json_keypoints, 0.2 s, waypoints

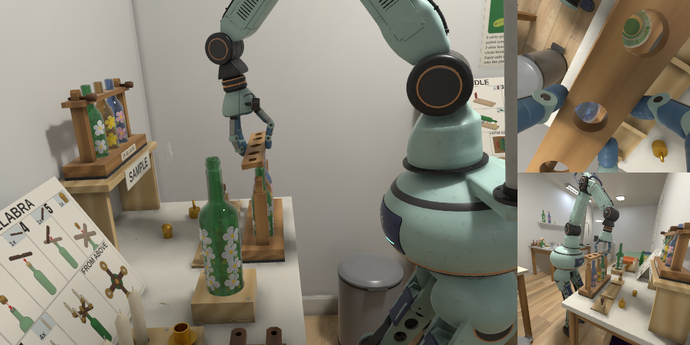R 376 -168 240, -18 -1 -98, 98 -1 -18, 50, tips 0 -41 147, 23 18 145, -23 18 145. Base. Camera 299 873 507, 6 -95 -31, -100 -4 -6
{"arm": {"points": [398.1, -167.0, 357.8, 341.7, -167.4, 246.2, 410.8, -167.9, 233.4], "thumb": [0.0, -40.9, 147.3], "index": [22.9, 18.3, 145.4], "middle": [-23.1, 18.0, 145.4]}, "base": [0.0, 0.0, 0.000]}

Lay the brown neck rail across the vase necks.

{"arm": {"points": [394.4, -165.8, 345.5, 343.8, -165.9, 233.3, 398.1, -166.4, 222.4], "thumb": [0.0, -27.2, 144.3], "index": [19.2, 10.9, 143.6], "middle": [-18.3, 10.0, 143.3]}, "base": [-0.2, 0.0, 0.000]}
